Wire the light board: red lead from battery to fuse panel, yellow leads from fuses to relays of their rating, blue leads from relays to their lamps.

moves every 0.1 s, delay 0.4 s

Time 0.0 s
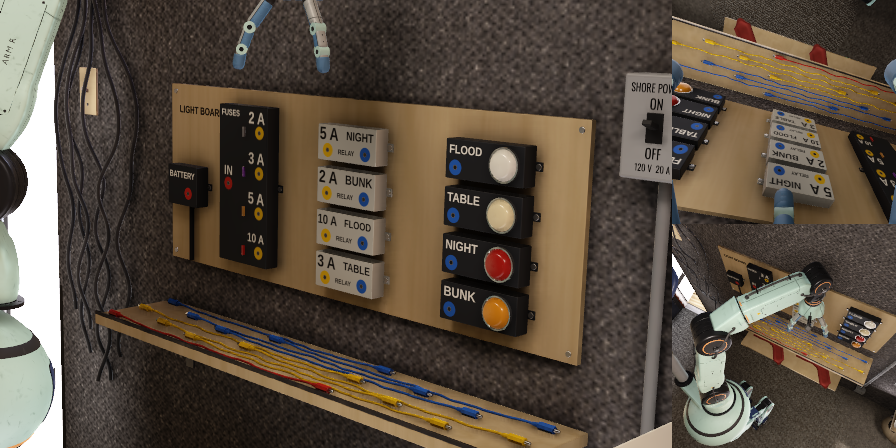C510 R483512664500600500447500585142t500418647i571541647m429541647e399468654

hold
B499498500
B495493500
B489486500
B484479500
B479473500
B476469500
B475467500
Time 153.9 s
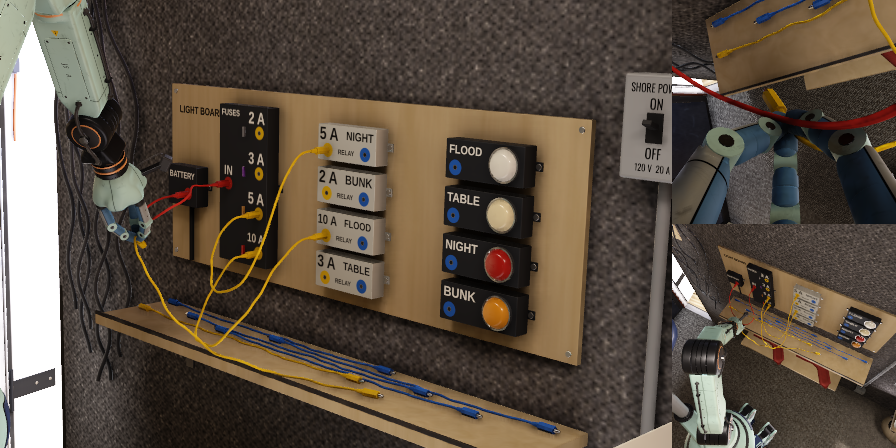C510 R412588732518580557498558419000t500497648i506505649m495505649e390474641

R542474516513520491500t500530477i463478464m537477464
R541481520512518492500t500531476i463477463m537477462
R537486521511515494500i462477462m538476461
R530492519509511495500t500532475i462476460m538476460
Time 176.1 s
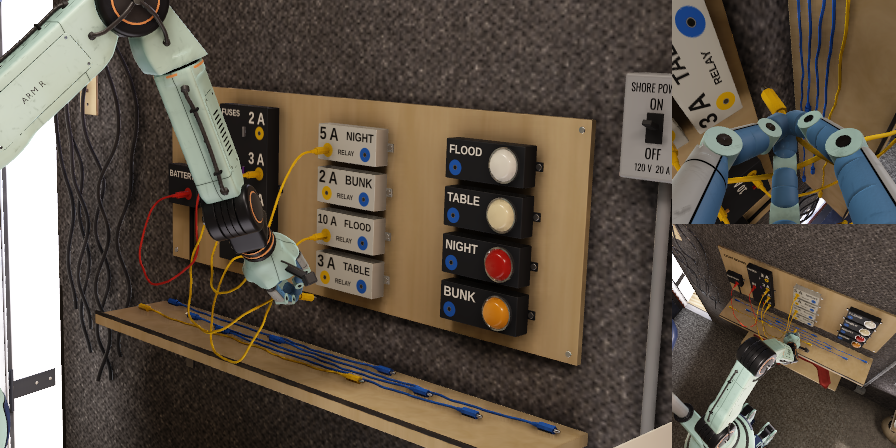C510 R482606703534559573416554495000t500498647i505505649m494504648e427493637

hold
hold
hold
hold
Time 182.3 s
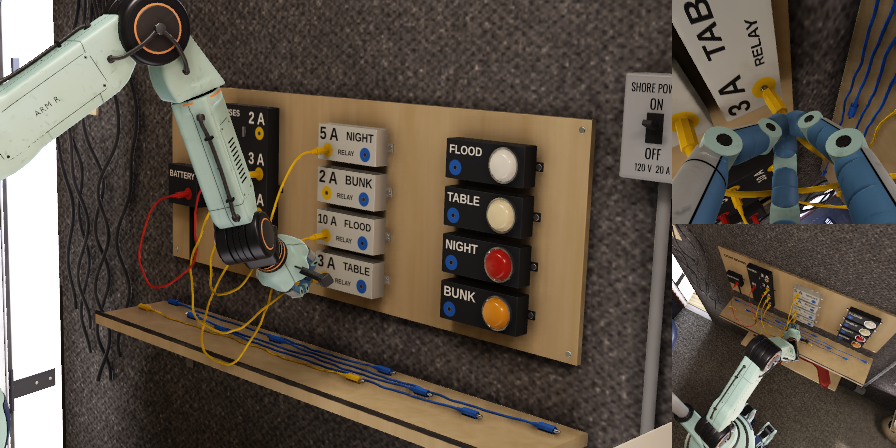C510 R487604716534542584424564498000t500498647i505505649m494504648e432501642

R508500508
Rt500538465i454471438m545472441
Rt500535470i456471445m543473448
R503500503t500532474i458472452m541474454
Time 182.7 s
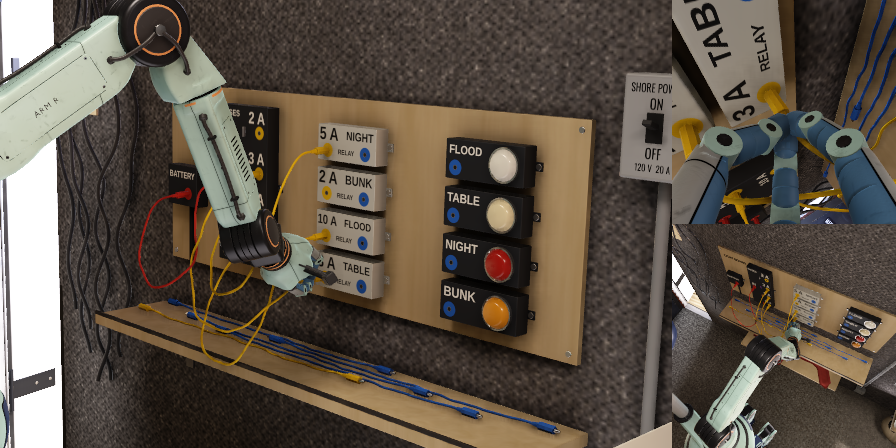C510 R489604717533542584423564498000t500498646i505506649m494505648e433502642

R499501500t500529478i461474459m538475461
R498501498t500527481i463476464m536477466
R497500498t500528479i463476462m536477464
R498500498t500529478i462476461m537477463
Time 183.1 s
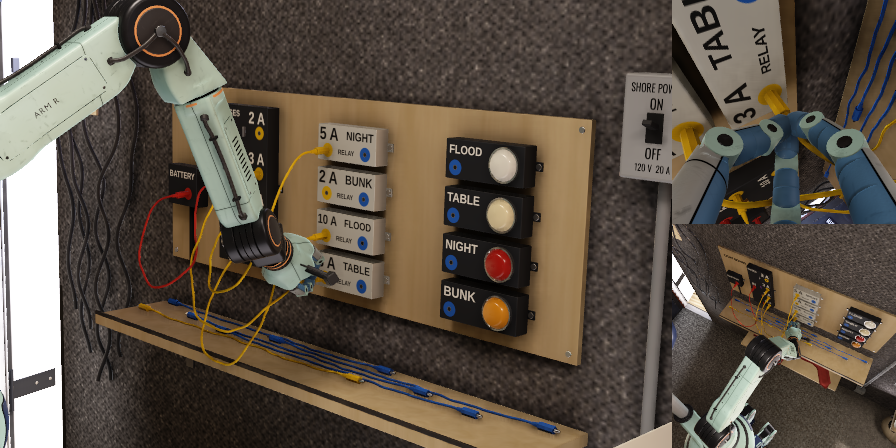C510 R489604717533542584423564498000t500499646i505506649m494506648e433502642

Rt500530477i461475460m538477462
Rt500531476i460475458m538477461
Rt500532475i460475457m539476459
Rt500532474i459474455m540476458
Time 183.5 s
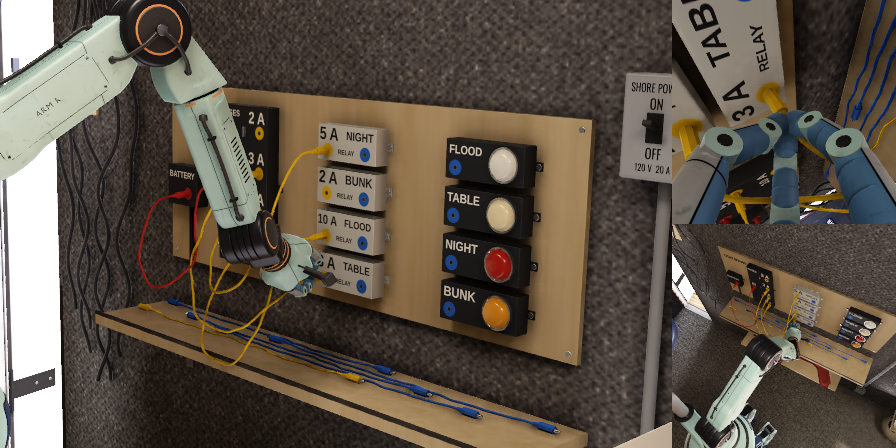C510 R488604716534542584423564499000t500497647i505505649m494505648e433502642

Rt500533474i459474454m540476457
Rt500533473i458474453m541475456
Rt500534472i458474451m541475454
Rt500534471i457473450m542475453
Rt500535470i457473448m542475451
Ri456473447m543474450
Rt500536469i456472446m543474449
Rt500536468i456472444m543474447
Rt500537467i455472443m544473446
Ri455472442m544473445
Rt500538465i455472440m545473443
Ri454471439m545473442
Rt500539464i454471437m545473440
Rt500539463i454471436m546472439
Ri453471435m546472438
Rt500540462i453471434m546472437
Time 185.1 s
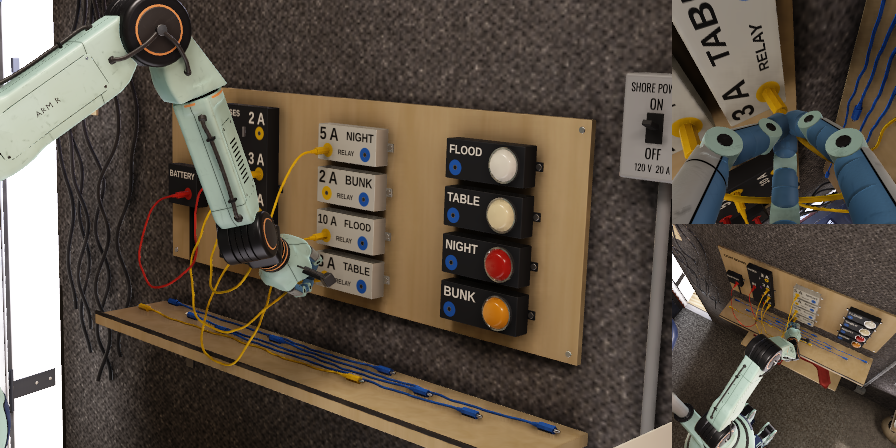C510 R488604716534541584424564499000t500498646i505505649m494505648e433502642

Rt500539462
hold
hold
Rt500539463
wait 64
R499500499i454471435m546472438
Rt500532472i458473449m541475452
R498500498t500511489i479485479m521486480
R496500496t500491499i503499495m498500496
R491497488t500488500i508503497m493504498
R484495479499499500500i509505499m492505499
R474496474499497498500i506504501m494504501
R465500473499493496500i503502501m497501501
R458502475498490494500m500500501
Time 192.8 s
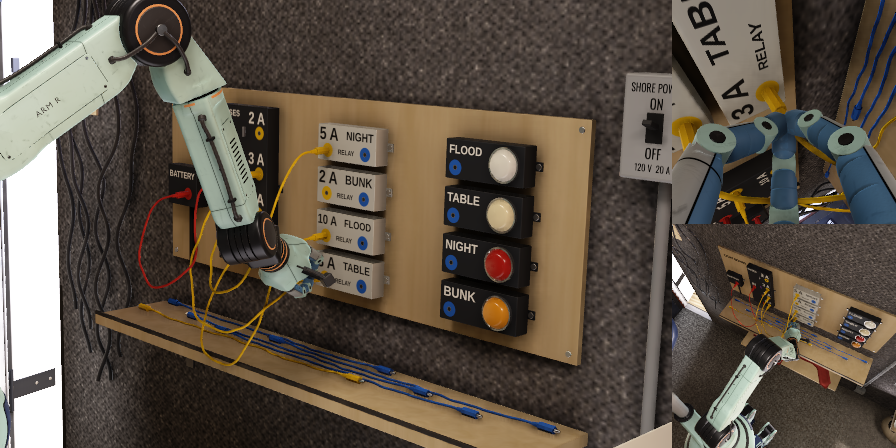C510 R488604716534541584424564499000t500494645i506503647m493503647e433502642

R453504479498488493500
R449505486498486492500
R447507493497484492500
R447508501497483491500
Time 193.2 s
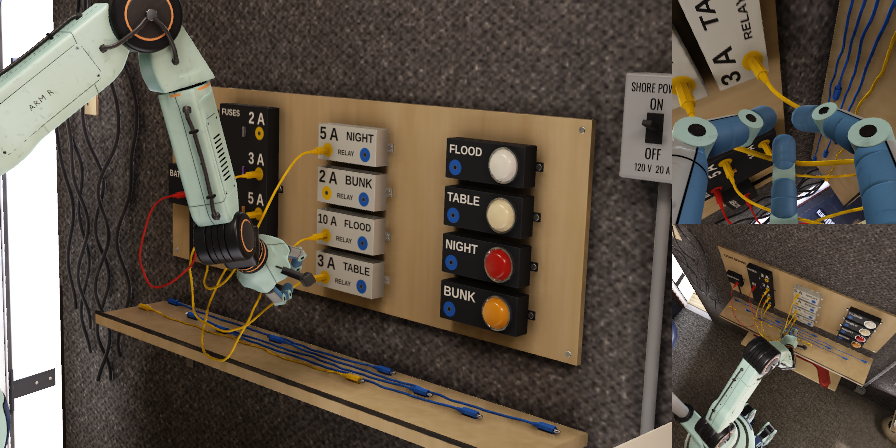C510 R477603706531542585426567495015t500485646i513508646m487508646e430496637

R447509508497482490500
R449510514496482490500
R451510518496481490500
R454511523497481490500
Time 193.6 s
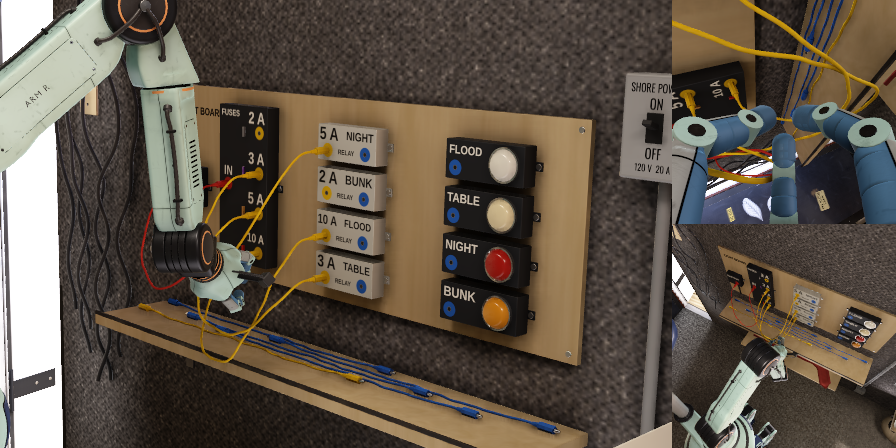C510 R456605699520542589437574479014t500485646i514508646m487507647e429494636

R456511527497481489500
R458511531496482489500
R460512534496482489500
R463512537497482490500
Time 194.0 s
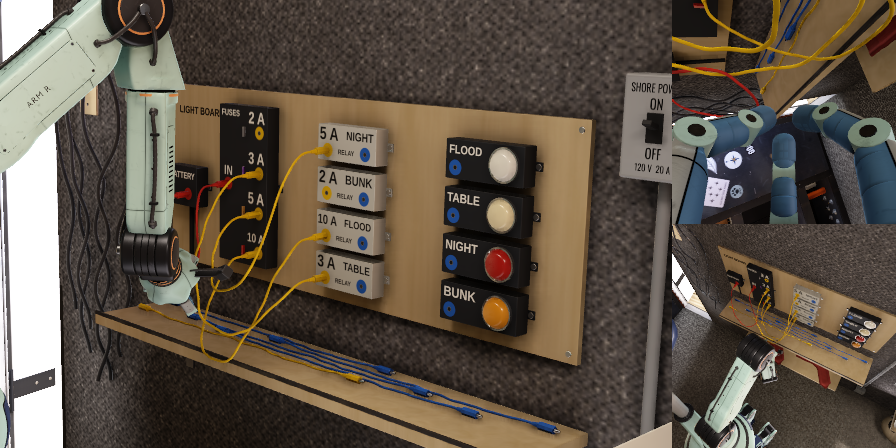C510 R433609704503545589457581461014t500485646i514508646m487507647e426495642

R467512539497483491500
R469512542497484491500
R472512544497485491500
R477513547497486492500
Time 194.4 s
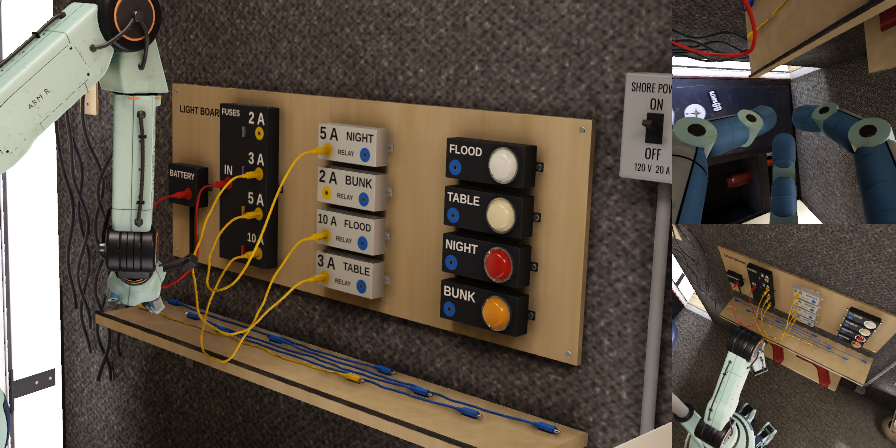C510 R414614717487550585483584448014t500485646i514508646m487507647e419497653

R481513549498488493500
R486513550498491494500
R492513551499493495500
R500512551
